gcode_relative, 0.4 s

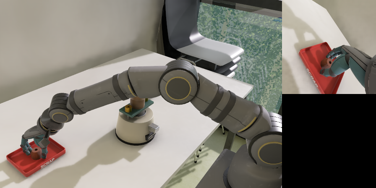R 620 292 757, 0 0 -100, 95 30 0, 40, tips 12 13 105, 20 65 105, 5 66 105. Base. Camera 27 594 1334, 50 -71 -50, -79 -61 6

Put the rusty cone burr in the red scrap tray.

G91 G1 X-0.6 Y0.2 Z20.2 A0.0 B0.0 C0.0 S42.2
